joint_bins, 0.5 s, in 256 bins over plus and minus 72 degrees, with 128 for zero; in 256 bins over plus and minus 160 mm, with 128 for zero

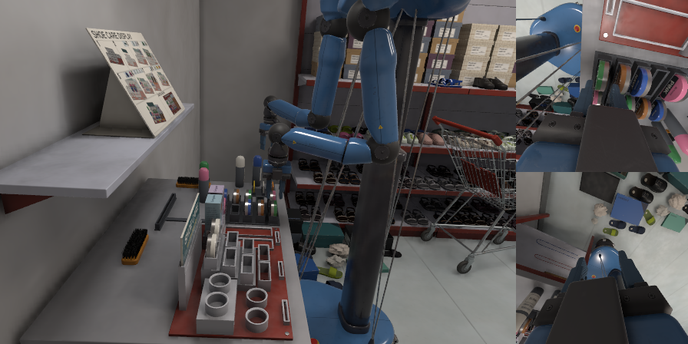R joints 52 -2 101 1 -99 0, 295 -484 927, 1 0 -100, -79 -62 -1, 59. L joints -20 -21 118 5 -95 110, 291 122 926, 0 -8 -100, 100 0 0, 34. Torso joints 836. Base. Camera 381 1239 1421, -2 -94 -35, -100 0 5

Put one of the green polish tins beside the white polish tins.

128 128 128 128 128 128 161 127 128 121 128 134 128 91 128 128 128 128
